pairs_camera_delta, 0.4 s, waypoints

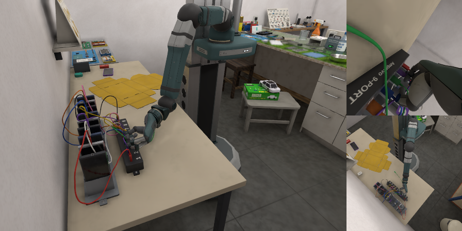R -177 95 780, -93 33 -17, 33 56 -76, 8, tips 18 31 107, 18 64 107, 6 44 73. Base. Camera 556, 0 -86 -51

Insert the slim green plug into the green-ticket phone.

position x=+6 y=-3 z=+3 grip=-2 thumb thumb_x=+0 thumb_y=+1 thumb_z=+0 index index_x=-1 index_y=-1 index_z=+1 middle middle_x=+0 middle_y=+0 middle_z=+0 | base forward=+0 left=+0 turn_left=+0.0
